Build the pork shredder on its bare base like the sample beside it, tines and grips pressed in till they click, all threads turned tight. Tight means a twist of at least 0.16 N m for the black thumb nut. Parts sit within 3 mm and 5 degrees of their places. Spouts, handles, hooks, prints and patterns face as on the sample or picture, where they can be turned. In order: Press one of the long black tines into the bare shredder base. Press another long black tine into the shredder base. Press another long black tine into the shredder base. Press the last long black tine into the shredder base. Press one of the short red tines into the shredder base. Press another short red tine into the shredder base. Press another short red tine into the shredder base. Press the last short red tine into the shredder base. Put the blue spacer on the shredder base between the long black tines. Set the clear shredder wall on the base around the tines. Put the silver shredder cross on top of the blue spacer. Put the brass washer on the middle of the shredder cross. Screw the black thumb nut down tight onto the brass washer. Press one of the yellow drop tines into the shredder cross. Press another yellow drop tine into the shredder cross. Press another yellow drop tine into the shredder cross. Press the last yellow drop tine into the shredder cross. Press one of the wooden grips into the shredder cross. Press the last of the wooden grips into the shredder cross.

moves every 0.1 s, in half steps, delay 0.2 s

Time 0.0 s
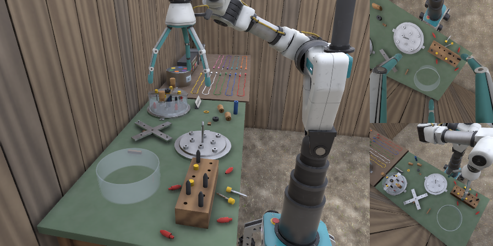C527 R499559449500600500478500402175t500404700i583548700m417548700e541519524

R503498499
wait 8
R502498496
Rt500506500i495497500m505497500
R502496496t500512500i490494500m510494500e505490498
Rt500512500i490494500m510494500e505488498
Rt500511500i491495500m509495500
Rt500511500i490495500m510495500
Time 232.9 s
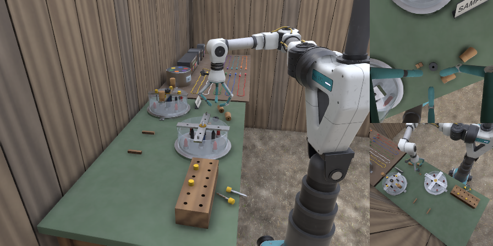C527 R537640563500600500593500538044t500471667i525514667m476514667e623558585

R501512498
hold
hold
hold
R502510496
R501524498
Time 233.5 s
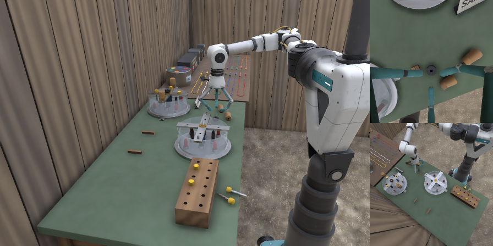C527 R538644564500600500593500538044t500471667i525514667m476514667e623558585

R501542498
R501552498e488510501
R502550496
R502542496
R503530499
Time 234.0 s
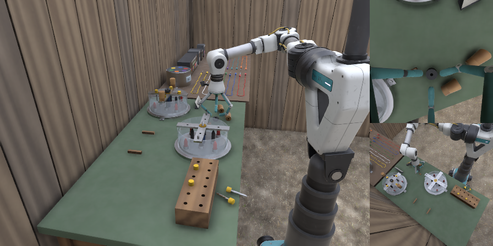C527 R537653564500600500593500538044t500471667i525514667m476514667e621559585

R503522499
R503514499
hold
hold
Rt500503500i498499500m502499500
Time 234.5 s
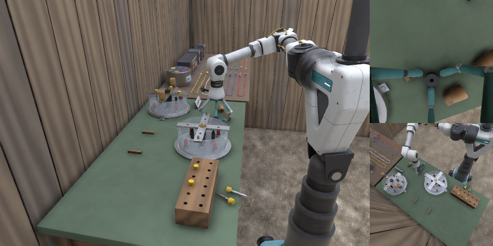C527 R537658564500600500593500538044t500471667i525514667m476514667e620559586

Rt500505500i496498500m504498500
Rt500505500i496498500m504498500
Rt500505500i496497500m504498500
Rt500505500i496497500m504498500
Rt500505500i496498500m504498500
Rt500505500i496498500m504498500
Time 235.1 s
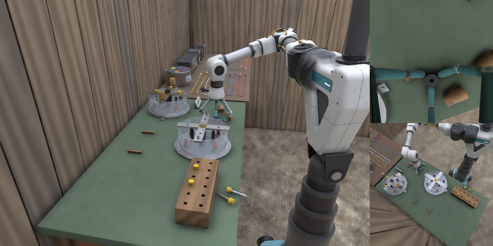C527 R537658564500600500593500538033t500478667i520512667m480511667e620559586

Rt500502499i498499499m502499499
Rt500504497i495497497m506497497
Rt500506496i491495495m509495495
Rt500506496
Ri492495496
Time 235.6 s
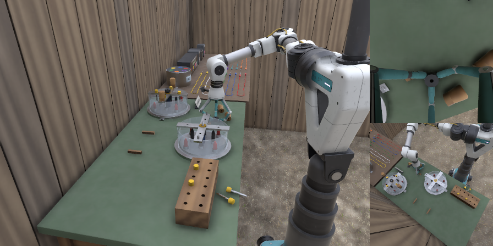C527 R537658564500600500593500538027t500481667i518510667m482510668e620559586

hold
hold
R501480498t500505498
R501458498
R501426498
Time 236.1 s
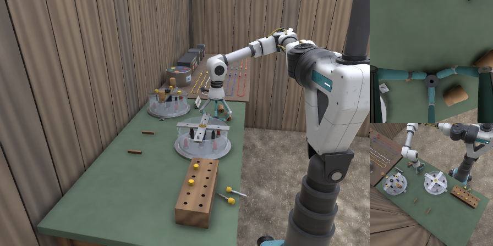C527 R537658564500600500593500538026t500482666i517510667m483510667e620559586

R503400495500498500500
R500386487500492500500
R497386479500482500500e503504499
R492404465500470500500
R488426455501462498500
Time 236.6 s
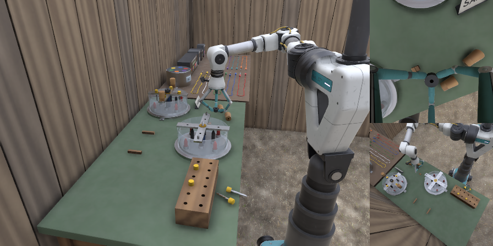C527 R537643563499600500592500539026t500482666i517510667m483510667e623558585

R486448449501456498500
R485464447501454498500
R486476445498454499500
R486484445498454499500
R485490447500454500500
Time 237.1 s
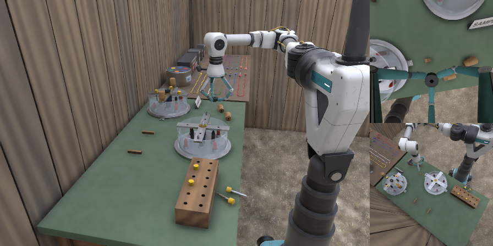C527 R534627555500600501578500563026t500482666i517510667m483510667e617559586

R485494447500452500500
R486494445500452500500i492497496m508494495
R488494446500454500500
R488494446500454500500
R487494448499454502500
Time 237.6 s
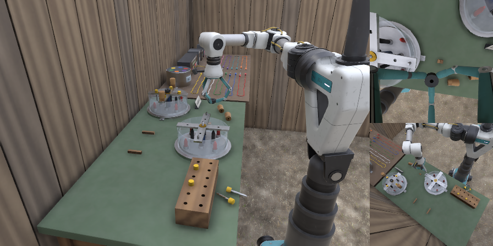C527 R531625543500600500551500586026t500482666i517510667m483510667e608559587

R485494447499454502500
R485494447500454500500
R486494445500454500500
R486494445500454500500
R486492445500454500500e454500494
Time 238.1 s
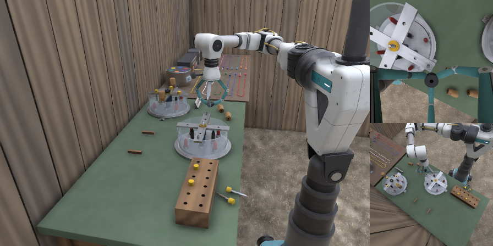C527 R527625532500600500518500598026t500482666i517510666m483509667e597560586

R487492448500454500500t500505498i493496496m509496495e454496494
R485494447500452500500
R485494447500452500500
R486494445500454500500
R486494445499454502500
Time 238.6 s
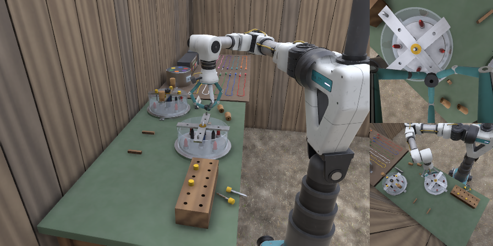C527 R523624521500600500482500598026t500482667i517510666m483510667e584560584

R488494446499454502500
R487494448500454500500
R488498450500458500500
R489502457500462500500
R493512468500472500500
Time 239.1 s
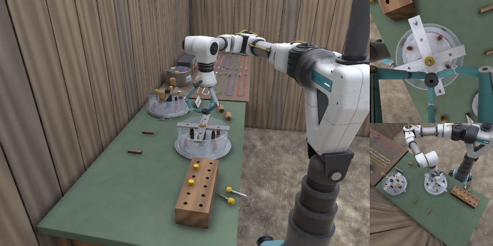C527 R520623509499600500449500586026t500482667i517510666m483510666e572561580

R496520480500484500500
R501518489500492500500
hold
hold
hold
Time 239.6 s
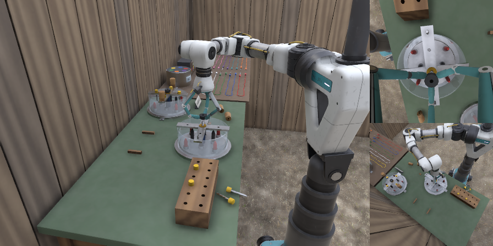C527 R518626503500600500433500574026t500482667i517510666m483510666e565562577

hold
R501500498
R501504498498500499500
R501508498
R501510498
R501512498
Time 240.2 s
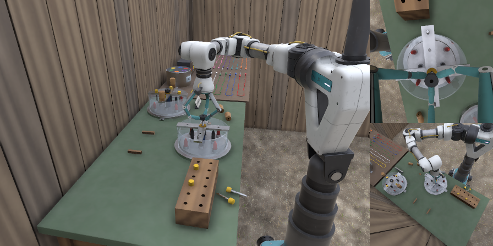C527 R518627503500600499432500574026t500482667i517510666m483510666e565563577

R501512498
R501512498
R501510498
R502508496
R504506497
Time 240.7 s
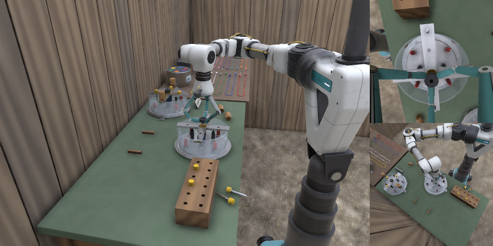C527 R518630503500600499433501574026t500482667i517510666m483510666e565563577

R504502497
hold
hold
R504498497500514500500
R504498497500532500500
R502498496500566500500e505494503
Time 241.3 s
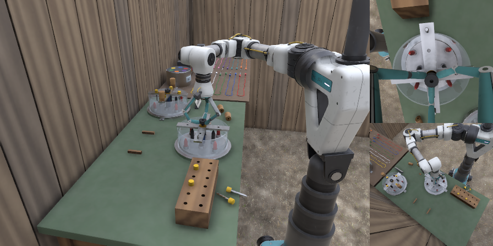C527 R517631503500600499433501574026t500482667i517510666m483510666e566564577

R501498498501594498500
R501498498501614498500
R501498498501622498500
R501498498502624501500
R501498498502624501500
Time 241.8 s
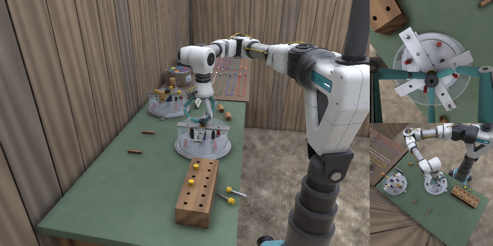C527 R517631503501600499477501597026t500482667i518510666m484510666e565563577

R501498498500624500500e506496501
R501498498501624498500
R501498498501624498500
R501498498501624498500i491498497
R501498498500624500500
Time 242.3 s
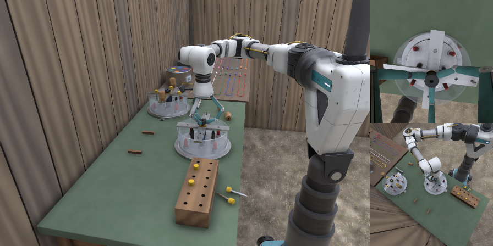C527 R517631503500600499572500570026t500482667i518509666m484510666e565563577

R501498498500624500500
R503498499501624498500e505496503
R503498499501624498500
R501498498501624498500
R503498499500624500500
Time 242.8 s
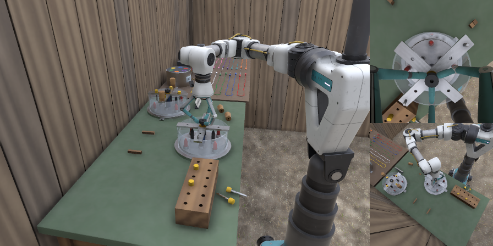C527 R517632503500600499600500493026t500482666i517510666m483511666e565564577

R503498499500624500500
R503498499501624498500
R504498497501624498500e505496503
R502498496501624498500m507494496
R502498496500624500500
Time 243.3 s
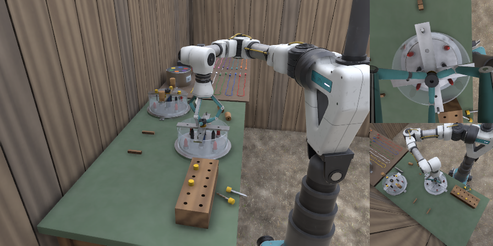C527 R517632503500600499553499415026t500482666i517510666m483511666e566564578

R501498498500616500500t500503498i493497497m506495497
R501498498500582500500t500501499i498499499m502499499
Rt500499500i501500500m500501500
Rt500499500i501501500m499501500
Rt500499500i501502500m498501500
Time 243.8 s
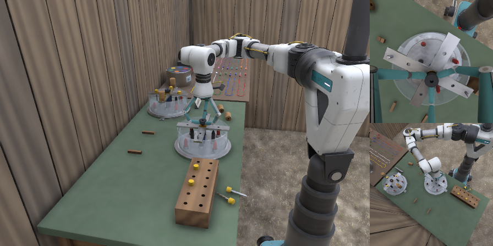C527 R517632503500600499470499405026t500481666i518510666m483510666e566564578

Rt500498500i501502500m498501500
Rt500497500i502502500m497501500
Rm498501500
Rt500498500
R504498497500488500500t500498501
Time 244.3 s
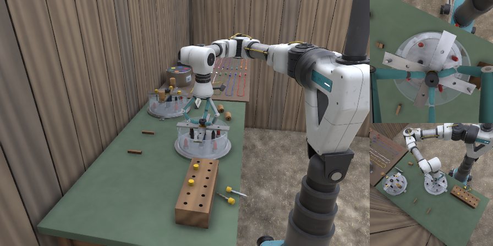C527 R517632503500600499465499406033t500478667i521512667m481512667e566564578

R504498497500470500500i500500501m499500501
R503498499500434500500
R501496498500400500500
R501496498499378502500e504496500
R500496496499370502500
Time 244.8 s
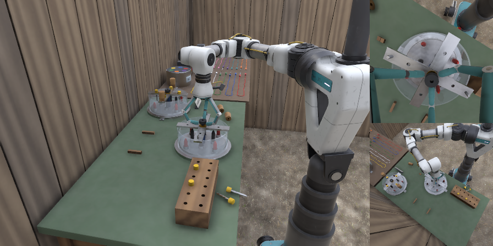C527 R518632503500600499481499402037t500476667i522513668m479513667e566564578

R502498496499370502500
R502498496499370502500
R501498498501368503500
R501498498501368503500e505496503
R502498496501368503500
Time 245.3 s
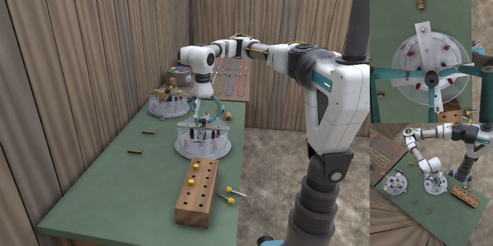C527 R517632503500600499576499435037t500476668i522513668m479513668e566564578

R502496496500370500500
R502498496500368500500
R502498496500368500500
R504498497499368502500e509500504
R504498497499370502500
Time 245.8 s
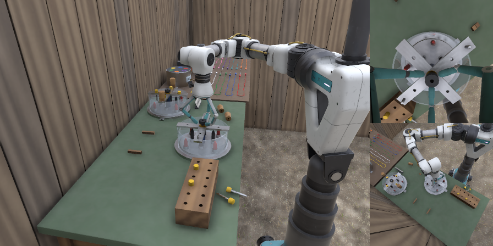C527 R517632503501600499598500518037t500476668i522513668m479513668e565564577

R504498497499370502500
R504498497499368502500
R504498497499368502500e509496504
R503496499499368502500
R503496499501370503500
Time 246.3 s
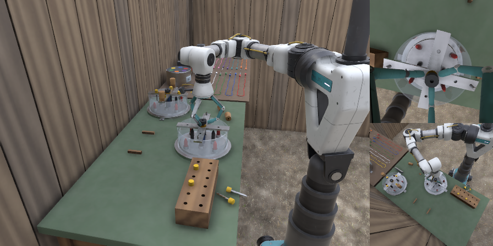C527 R517632503500600499529501596037t500476668i522513668m479513668e565564577

R504498497499368502500
R504498497500368500500
R504498497500368500500
R503498499501370503500e509498504
R503498499499370502500
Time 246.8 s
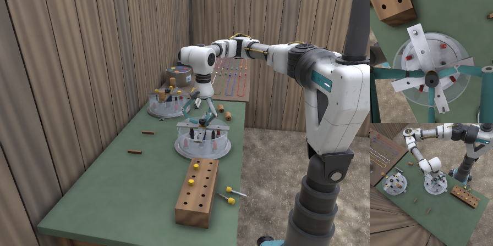C527 R518632503500600499443501582037t500476668i522513668m479513668e566564577

R503496499499368502500
R503498499500368500500
R500498500502368501500e506496505
R501498498501376503500
R501496498499412502500
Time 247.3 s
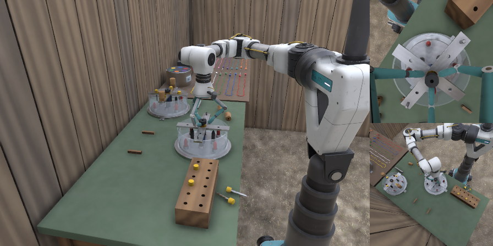C527 R518632503500600499400500497037t500476668i522513668m479513668e566564578

hold
hold
Rt500503500i498498500m502498500
Rt500505500i496497500m504497500
Rt500505500i496497500m504497500
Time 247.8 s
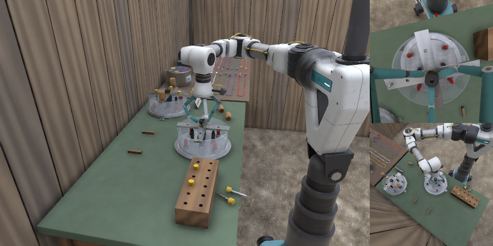C527 R518632503500600499418499442037t500476668i522513668m479513668e566563578

Rt500505500i495498500m504498500
Rt500500499i499500500m505498500
Rt500502498i497498498m503498498
Rt500505497i494496496m506497496
Rt500506497i493496496
Rm505497497
Rt500505498
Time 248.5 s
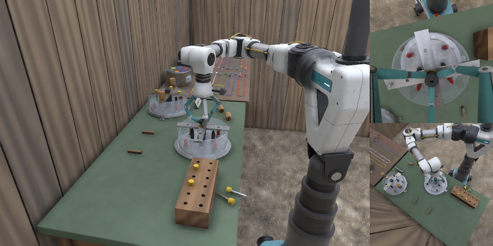C527 R518632503500600499418499442026t500481667i518510667m483510667e566563578

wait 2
R503496499500512500500
R504496497501530498500
R504496497501566498500
R502498496501598498500
R502498496500620500500
R502498496502628501500e505496503
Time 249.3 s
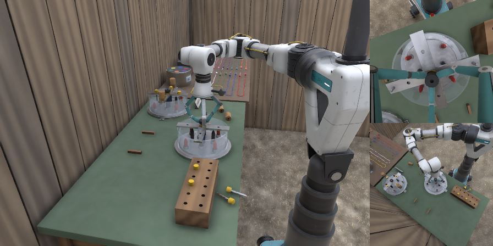C527 R518632503501600499410500457026t500481667i518509667m483510667e566564578

R502496496501630498500
R502496496501632498500
R502498496501632498500t500504498i494498497m505496497
R502498496500630500500
R502496496500630500500t500505498i493497497m506495497
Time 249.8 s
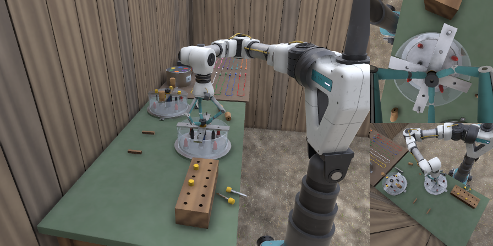C527 R518632503500600499412501548026t500481667i518509667m483510667e566563577

R501496498500630500500t500504498i494498498m506496497e507496503
R501496498501630498500
R501496498501630498500
R501498498501630498500i494497497
R501498498500630500500
